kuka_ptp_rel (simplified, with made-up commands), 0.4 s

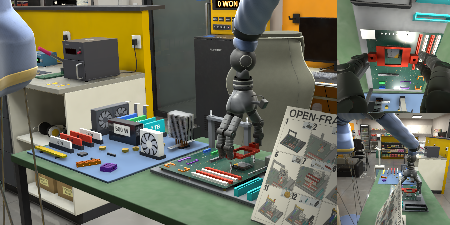R joints 91 80 -121 107 -61 -8 -38, 535 -623 96, 0 2 -100, -89 46 1, 128, tips 0 -77 176, 15 73 178, -15 73 178. Torso joints 927. Base. Camera -961 -948 577, 91 34 -24, 34 -94 -4

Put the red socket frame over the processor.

PTP_REL {A1 -0.57, A2 -1.44, A3 -0.24, A4 -0.81, A5 -0.72, A6 -0.15, A7 0.34}
GRIP(112.5)
